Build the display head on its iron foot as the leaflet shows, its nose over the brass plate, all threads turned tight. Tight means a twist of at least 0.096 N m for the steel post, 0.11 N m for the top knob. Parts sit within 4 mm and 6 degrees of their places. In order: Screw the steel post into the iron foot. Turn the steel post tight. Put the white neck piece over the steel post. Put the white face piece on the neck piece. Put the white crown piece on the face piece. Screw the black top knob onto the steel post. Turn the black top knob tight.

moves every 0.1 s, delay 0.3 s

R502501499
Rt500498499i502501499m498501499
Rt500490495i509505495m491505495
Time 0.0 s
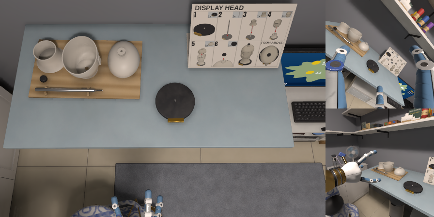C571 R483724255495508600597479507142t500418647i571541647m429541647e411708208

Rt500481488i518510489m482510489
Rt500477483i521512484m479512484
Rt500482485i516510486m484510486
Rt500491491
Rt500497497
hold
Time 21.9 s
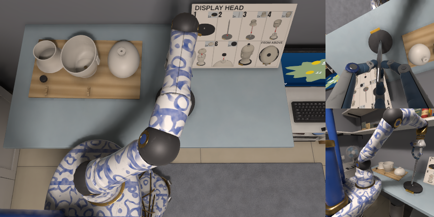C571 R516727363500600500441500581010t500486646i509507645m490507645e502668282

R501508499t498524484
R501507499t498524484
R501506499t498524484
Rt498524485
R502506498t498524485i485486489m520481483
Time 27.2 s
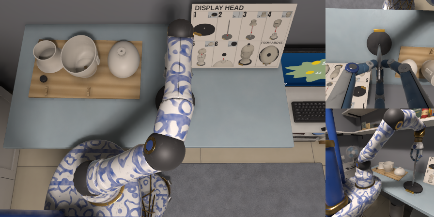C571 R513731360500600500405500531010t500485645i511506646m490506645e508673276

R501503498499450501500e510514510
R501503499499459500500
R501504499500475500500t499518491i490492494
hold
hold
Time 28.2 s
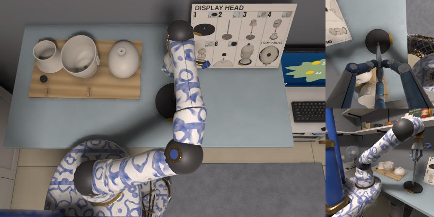C571 R513732360500600500430500428011t500486646i511507646m489506645e516683277

R506503505499502500500
R505502503500515500500t499518490i489491493m512486492
R504502503501530499500e491490509
R503502502501542499500t499517489m510485492
R503502502501549499500t499516490i488489492m512484490
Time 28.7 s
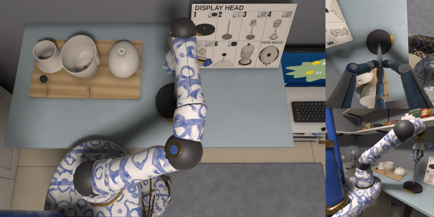C571 R514733362500600499428499431010t500487645i511508646m490508645e516684280

R503502502501552499500
R503502502501553499500e482482508
R503502502501553499500t499515491i486490492
R503502502500553499500
R503502502500553499500t499516491i485492492m509484492e481483511
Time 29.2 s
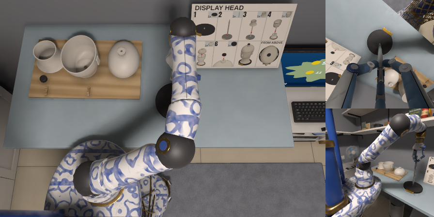C571 R514733362500600500401500515010t500488645i513507646m491508645e510675280

R504502502501553499500
R504502502501553499500
R504502502501553499500t499517490i483494492e480486511
R504502502501553499500e481488510
R504502501501553499500e480488511
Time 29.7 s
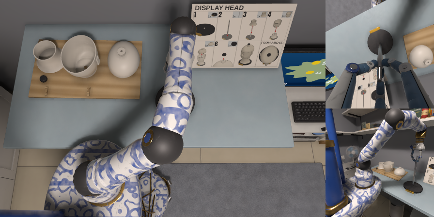C571 R514733363500600500456500590010t500486646i514505646m492507645e501668282

R504502501500553499500t499518490i484496493m508487493e480489511
R504502502500553499500e481490511
R505502501501553499500e482490511
R505502501501553498500e482491510
R505503500501553498500e483492510
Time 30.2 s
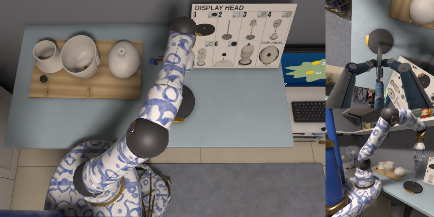C571 R514733363500600499549501587011t500484646i511505646m490504645e494663284

R504503500501552499500t499520489i488496493m512490492e484493510
R505502500501547499500e486494509
R505502500500539499500t499519489i490494494m514491491
R504499501500523499500
R504496501
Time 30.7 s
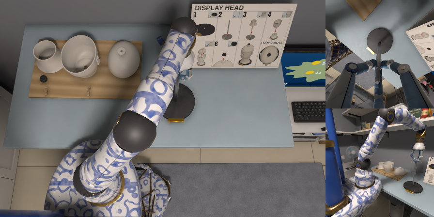C571 R515733363500600500599500513011t500484646i509506645m487503646e487659287

R504497500501502500500t499519490i492493494m516492491
hold
hold
hold
Rt499514493i494494496m512493493
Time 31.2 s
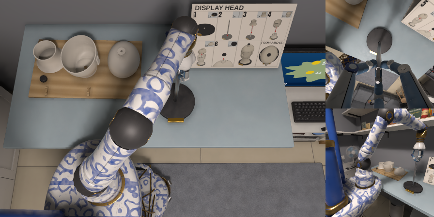C571 R515733363500600499600500492011t500485646i509507645m487504646e486659288

Rt500505498i498498499m504498498
Rt500499500i501500500m499500500
Ri501501500m499501500
Rt500500499i502502500m499501500
Rt500500498i503502500m499502499
Rt500497499i507504501m496504500
Rt500497499i507503501m496505500
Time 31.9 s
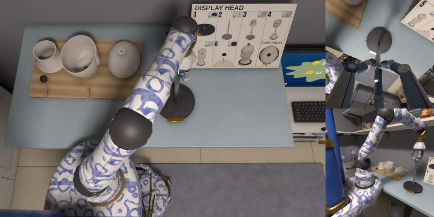C571 R515732363500600500600500492016t500481647i509507645m485505647e486658287

Rt500497500i506502501m497504500
Rt500499500
Rt500501500
Rm500501500
Ri501500500
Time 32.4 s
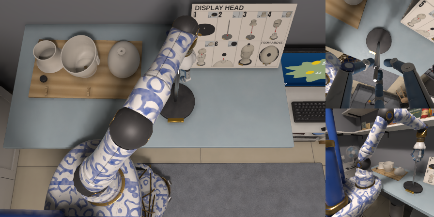C571 R515732363500600500600500492028t500477646i517510646m481510647e486658287

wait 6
R500506498500499500500
R499510497
R499511496500498500500
R499510496500494500500
R499507497500482501500
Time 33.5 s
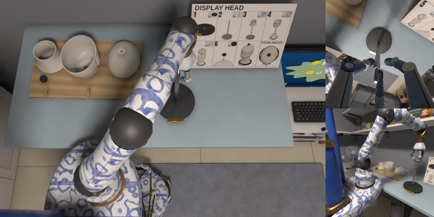C571 R515734363500600500600500493028t500478646i519511647m481511647e486658287

R500503498500469501500
R501501499500457501500e506503499
R502501499500450501500
R502501499500447501500
R501501499500446501500e510506498
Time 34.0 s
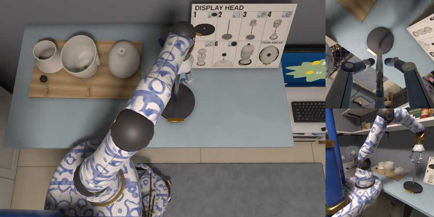C571 R514737362501600500596500527028t500478646i519511647m481511647e487659286

R501501499500446501500
R502501499500446502500
R501501499500446501500e513509500
R501501499500446501500
R501501499500447501500
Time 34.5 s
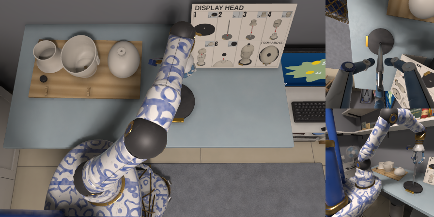C571 R514736362500600500521500598028t500478646i519510647m481511647e495663282

R501501500500447501500e513511503
R501502499499446501500
R501502499499446501500
R501501499500446501500e513514505
R501500499500446501500
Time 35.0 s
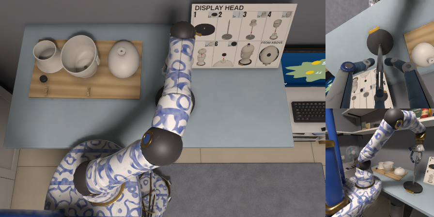C571 R514736362500600500429500571028t500478646i519510647m481511647e505670279

R502501499500447501500
R501501500500447501500e511515508
R500501500500446500500
R501501499500447500500t500502501i498499500m502499500
R501501499500453501500t500504501i496498500m504498500e507512511
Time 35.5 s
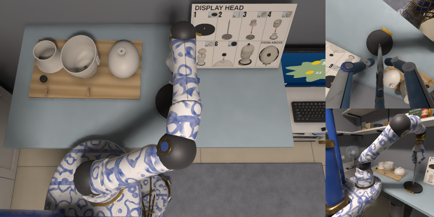C571 R514736362500600500402500479028t500478646i519510647m481511647e513679279

R501501499500461501500t500504500i496498500m504498500
R501501499500477500500t500506500i496498500m504498500
R501501499t500506500i496498500m504498500
Rt500505500i496498500m504497500
R502501499500504500500t500505500i498499500m504497500
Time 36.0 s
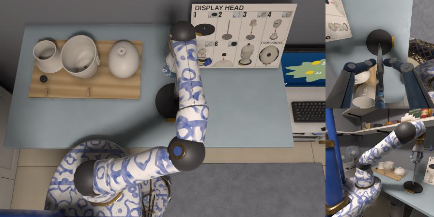C571 R514736362500600500443500418019t500483647i515508647m485509647e518686279

R501501499500517500500t500502498i497498498m503498498
R501502499500532500500t500506496i491495495m508495495e491488508
R502502499500545500500t500510494i486493492m512493492
R502501499500552500500t500511495i485493492m513492492
R501501498501555499500e482479506
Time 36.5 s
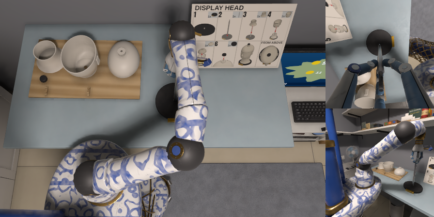C571 R514737362500600500425500433012t500487646i513507647m488507646e517684279

R501501498501555499500m512492493
R501501498500555500500
R501501499500556500500e480481509
R501501499500556499500
R502501499500556499500
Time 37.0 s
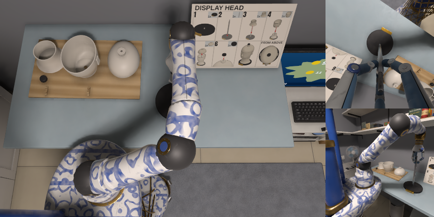C571 R514737362500600500403500526011t500488646i513506646m489507646e509675279

R502501499501555499500e479482510
R502501499501555499500
R502501499500556499500
R501501499500556499500e479487511
R502501499501555499500
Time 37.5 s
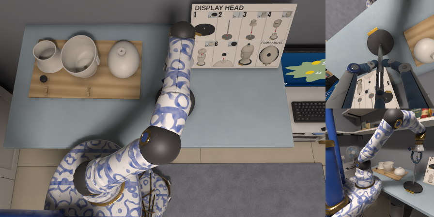C571 R514737362500600500473500596011t500488646i513506646m489507646e500666281

R502501499501555499500
R502501499500556499500i485495492
R502501499500556499500e483492511
R503501499500555499500
R503501499500555499500
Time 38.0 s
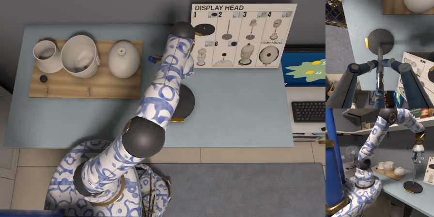C571 R514737362500600500569500573011t500487646i513506646m489506646e491661284

R503501499500555499500
R503501498500555499500e485495508
R503501498500556499500
R503500498500556499500
R503500498500555499500
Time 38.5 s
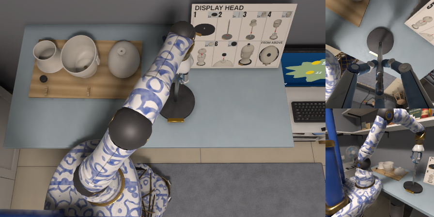C571 R514737362500600500598500479011t500487646i512506646m488506646e485658288

R503501498500554499500e489497506
R503501498500549499500
R503500497499540499500
R503500497499523499500
hold
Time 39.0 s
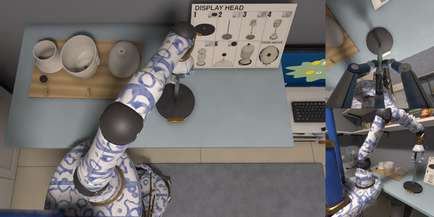C571 R514737363500600500536500407011t500487646i512507646m488506646e480657290

R503501497500501500500i487494493m514494492
hold
Rt500508496i490495495m511496495
Rt500503499i497498499m504499499
Rt500499500i501500500m499500500
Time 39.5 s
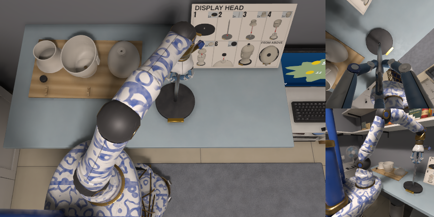C571 R514737363500600500515500401012t500487647i512507646m487506647e479656291

R503501497500497500500t500499500i501501500
R502501498500493500500t500499499i501501499m499501499
R502501498499481500500t500499499i502502499m499502499
R502501498499467500500t500495499i505503500m496504499
R501501499500456501500t500494500m496504500e504501498
R501501499500449501500t500495500i504502501
R502502499500446501500t500498500
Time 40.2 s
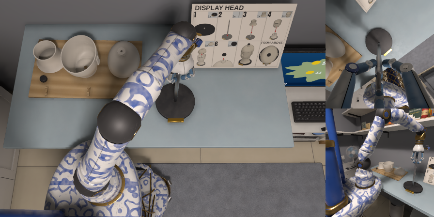C571 R514737362500600500534499406017t500483647i514508645m485507646e480656290

R501502499500446501500
R501501498500446502500e507503498
R501501498500446501500
R502501499500446501500
R501501500500446501500e509504499
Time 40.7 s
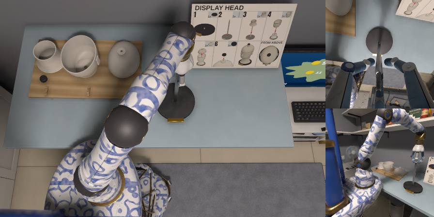C571 R514737362500600500599499483027t500478646i518510646m481510646e485658287

R501501499500446501500
R502501498500446501500
R501501499499446501500e511507500
R501501500499446501500
R502502499500446501500
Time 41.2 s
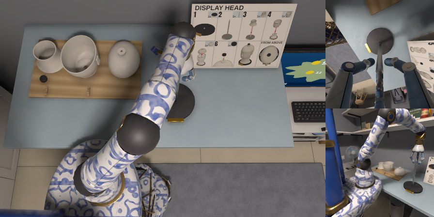C571 R514737362501600500567499574027t500478646i518510646m481510646e491660284

R501501499500445501500e513510500
R500501499500445501500
R501501499499446501500
R501501499499446501500e515512503
R501501500500446501500
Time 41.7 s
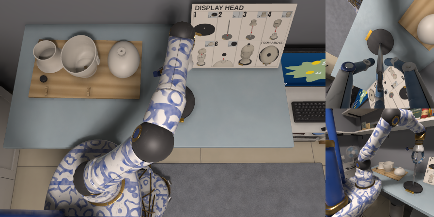C571 R514737362501600500483500599027t500478646i518510646m481510646e498665281

R502502499500446501500
R501502499500446501500e512514506
R500501499499446501500
R501501499499446501500
R501501500500446501500e511516509
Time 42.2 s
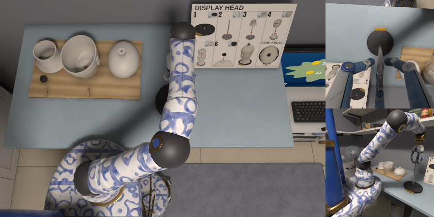C571 R514737362500600500408500539027t500478646i518510646m481510646e507672279

R501501500500447501500t500502500i498499500m502499500
R502501499500453500500t500505500i496498500m504498500
R501501499500461500500
R501501499500477500500t500505500i496498500m504498500e503506510
Rt500505500i496498500m504498500
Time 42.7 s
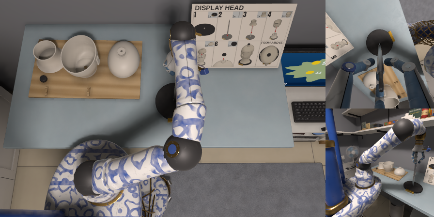C571 R514737362500600500421500438024t500480646i517510646m483510646e516683279

Rt500505500i496498500m504498500
R501501499500504500500t500505500i500499500m504498500
R501501499500517500500t500503500i501500500m499500500
R502502499500532500500t500503498i493496497m505497497
R502502498500544500500t500506496i487494494m510494494
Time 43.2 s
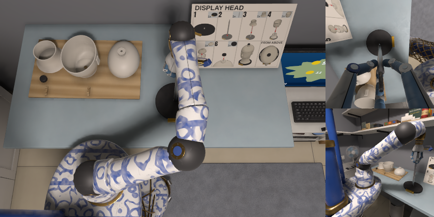C571 R514737362500600500434500425014t500487647i514508647m487507647e518686279

R501501498500552500500t500510494i483492491m514492492e484480506
R501501498501555499500
R501501498501555499500
R501500498500556499500i485494492m512494493e480481509
R501501499500556500500
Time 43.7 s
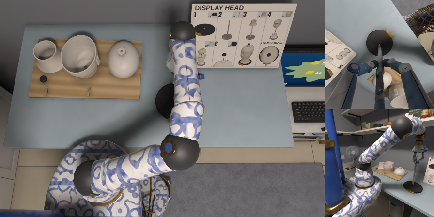C571 R514737362500600500401500486011t500488646i513506647m488506646e514680279

R501501499501555500500
R501500499501555499500e478482510
R501501499500556499500
R502501499500556500500
R502501499500555499500e479485511
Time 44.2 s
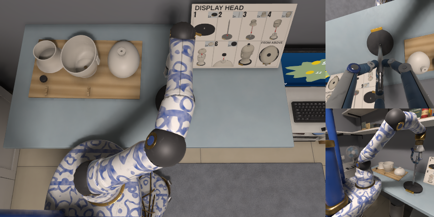C571 R514737362500600500436500577011t500488646i513506646m488506646e505670279

R502501499500555499500
R502501499500556499500
R502500499501556499500e480490511
R502500499501555499500
R503501499500555499500
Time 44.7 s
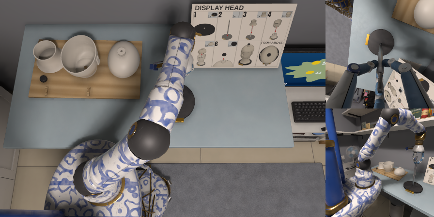C571 R514737362500600500543500590011t500488646i513506646m488506646e494662283

R503501499500555499500
R503500499500556499500e485494509
R503500499500556499500
R503500499500555499500
R503500498500555499500
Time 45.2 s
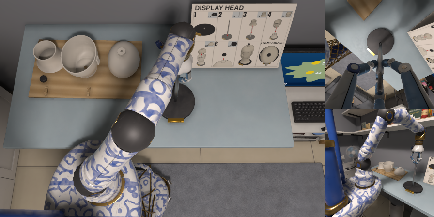C571 R514737362500600500598500520011t500487646i513506646m488506646e487659286

R503500498500556499500i485496493m513496494e488496508
R503500498500556499500
R503500498499554499500
R503500497499548499500
R503501497500540499500
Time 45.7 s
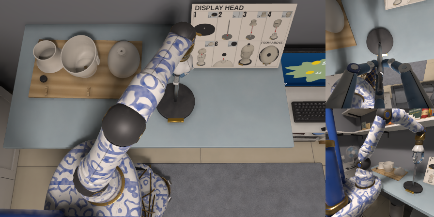C571 R514737363500600500559500420011t500487646i512506646m488506646e481657289

R503500497500523499500
R503500497499508500500
hold
hold
R503500497500499500500t500508496i489496494m511497495
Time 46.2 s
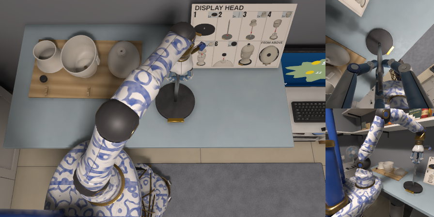C571 R514737363500600500506500400011t500487646i512507646m487506646e479656291

R503500497500498500500t500503499i496498499m504499499
R503500497500497500500t500499500i501500500m499500500
R503501497500494500500t500499500i501501500m499501500
R502501497500481500500t500499499i502501499m499502499e501501500
R501501498499467501500t500498499i503502500m499502499
R502502498499455501500t500495499i505503500m496503499
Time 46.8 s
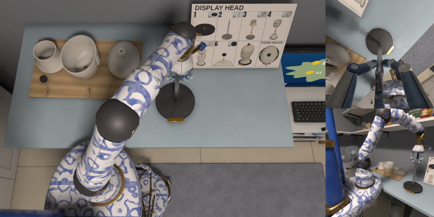C571 R514737363500600500507500400013t500486647i512507647m486506647e479656291

R501502499500448501500t500494499i505503500m496503500
R501501499500445501500t500495500e504501498
R501501499500445501500t500498501
R502501499500445501500
R501501499500445501500e507502498
